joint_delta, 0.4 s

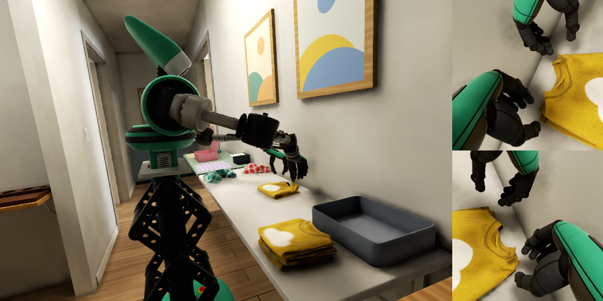R joints 68 37 -85 85 61 -43 15, 559 -77 81, 1 -2 -100, 78 62 0, 29, tips 15 25 124, 21 68 125, 4 69 125, -12 69 122, -28 71 109. L joints 52 31 -62 85 50 -53 8, 556 59 80, 1 0 -100, -78 62 -1, 28, tips 15 -25 124, 21 -68 125, 4 -69 125, -13 -69 122, -27 -71 109. Torso joints 330. Base. Camera -28 -964 408, 28 95 -16, 95 -29 -9

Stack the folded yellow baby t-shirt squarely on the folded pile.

R508526508494621504327501t500500500i500500500m500501500r500500500l500500500 L512523508494605499360501t500500500i500500500m500500500r500500500l500501500 B500500500
